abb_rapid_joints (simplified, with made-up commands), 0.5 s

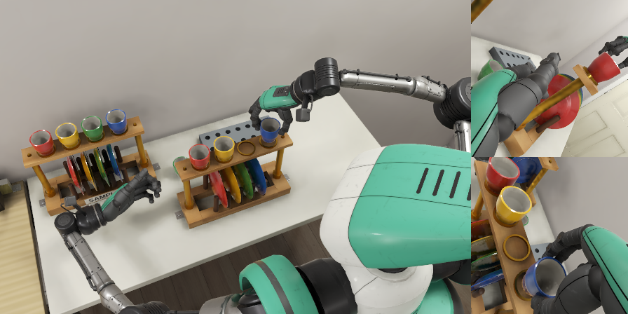R joints 112 37 -82 107 88 -69 29, 481 5 1104, 1 0 -100, 71 70 1, 44, tips 15 17 124, 24 76 125, 6 76 125, -10 42 56, -22 42 51. L joints 37 48 -14 58 139 -101 -2, 463 319 982, -55 -83 1, -83 55 0, 0, tips 64 -95 80, 23 -80 105, 5 -84 111, -13 -78 106, -32 -69 91. Torso joints 238. Base. Camera -152 387 1946, 55 -25 -80, -40 -92 2
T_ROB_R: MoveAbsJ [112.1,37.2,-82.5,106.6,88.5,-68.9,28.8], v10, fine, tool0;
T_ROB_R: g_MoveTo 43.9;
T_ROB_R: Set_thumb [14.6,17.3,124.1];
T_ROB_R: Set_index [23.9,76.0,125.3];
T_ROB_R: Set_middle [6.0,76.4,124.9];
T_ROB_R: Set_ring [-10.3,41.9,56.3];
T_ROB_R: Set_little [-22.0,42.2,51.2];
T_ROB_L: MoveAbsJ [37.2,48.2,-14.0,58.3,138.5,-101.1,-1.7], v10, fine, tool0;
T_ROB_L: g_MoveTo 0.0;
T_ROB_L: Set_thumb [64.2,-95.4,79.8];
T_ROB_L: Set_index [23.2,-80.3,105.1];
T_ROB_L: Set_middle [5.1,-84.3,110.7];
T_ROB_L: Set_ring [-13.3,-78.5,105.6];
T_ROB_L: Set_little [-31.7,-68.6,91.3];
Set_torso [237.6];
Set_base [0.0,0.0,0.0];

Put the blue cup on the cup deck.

T_ROB_R: MoveAbsJ [111.9,36.3,-83.0,106.2,88.4,-69.6,28.8], v10, fine, tool0;
T_ROB_R: g_MoveTo 29.5;
T_ROB_R: Set_thumb [15.1,25.4,123.3];
T_ROB_R: Set_index [23.0,70.7,125.0];
T_ROB_R: Set_middle [5.7,73.2,124.7];
T_ROB_R: Set_ring [-10.5,42.1,56.2];
T_ROB_R: Set_little [-21.3,41.4,51.7];
T_ROB_L: Set_thumb [64.0,-95.0,79.5];
T_ROB_L: Set_index [23.1,-80.3,105.1];
T_ROB_L: Set_middle [5.0,-83.8,110.9];
T_ROB_L: Set_ring [-12.8,-77.9,105.6];
T_ROB_L: Set_little [-31.7,-68.7,91.4];
Set_base [0.0,0.1,0.0];
